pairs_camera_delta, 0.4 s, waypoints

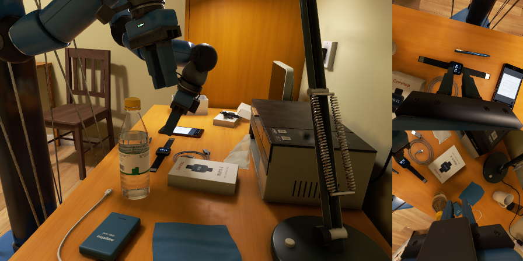R -60 -97 551, 23 95 22, 77 -4 -64, 22. L -79 -5 816, -44 84 31, 5 -32 94, 23. Base. Camera 351, 4 -94 -34

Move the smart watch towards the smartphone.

R: position x=+0 y=+0 z=+0 rotation rx=+0.1 ry=-0.1 rz=+0.0 | L: position x=-1 y=+13 z=-2 rotation rx=+0.7 ry=+3.9 rz=+2.8 grip=+35 | base forward=+0 left=+0 turn_left=+0.0
